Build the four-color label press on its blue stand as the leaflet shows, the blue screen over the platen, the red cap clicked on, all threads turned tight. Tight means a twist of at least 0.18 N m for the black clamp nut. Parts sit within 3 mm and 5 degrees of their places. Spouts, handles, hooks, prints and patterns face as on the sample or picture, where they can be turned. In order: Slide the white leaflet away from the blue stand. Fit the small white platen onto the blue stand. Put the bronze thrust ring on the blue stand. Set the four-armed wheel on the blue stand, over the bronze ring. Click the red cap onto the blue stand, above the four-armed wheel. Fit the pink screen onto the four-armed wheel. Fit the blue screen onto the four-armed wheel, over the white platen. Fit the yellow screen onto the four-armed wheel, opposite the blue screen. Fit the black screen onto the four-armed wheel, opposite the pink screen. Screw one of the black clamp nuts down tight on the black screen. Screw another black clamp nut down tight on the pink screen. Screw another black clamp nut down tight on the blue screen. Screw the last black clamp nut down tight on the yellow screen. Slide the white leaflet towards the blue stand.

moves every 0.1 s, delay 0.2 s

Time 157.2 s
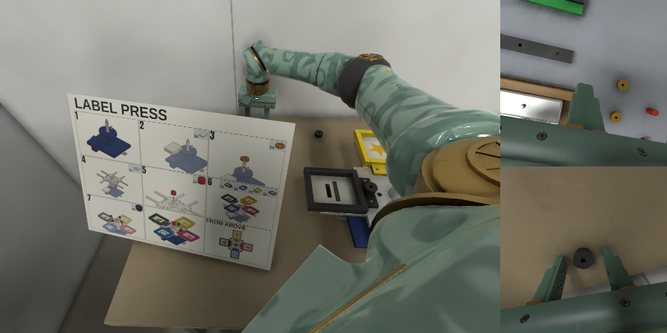C549 R504621401500600500401500517032e549553347 L365579183458591502504500600000e417559123 E457549

hold
R501499500
R501494500
R501487499
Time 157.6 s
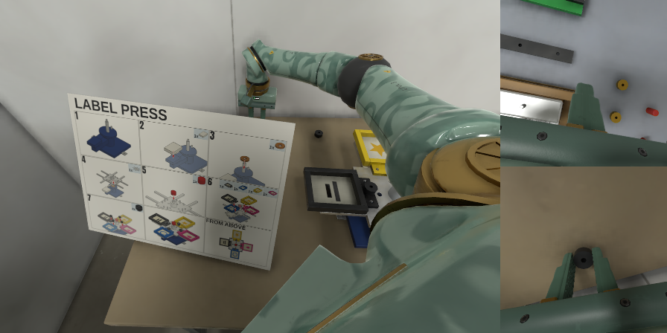C549 R503621401500600500401500517024e549553347 L365579183458591502504500600000e417559123 E457549

R501478495
R503471492
R505473487
R505480485
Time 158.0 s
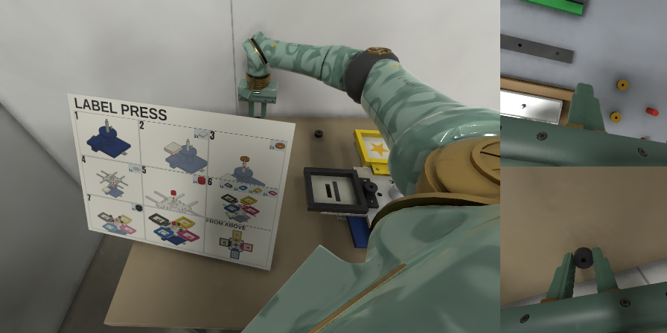C549 R504614400500600500401500517024e552550347 L365579183458591502504500600000e417559122 E457549

R504488488
R502493492
R501497495
hold
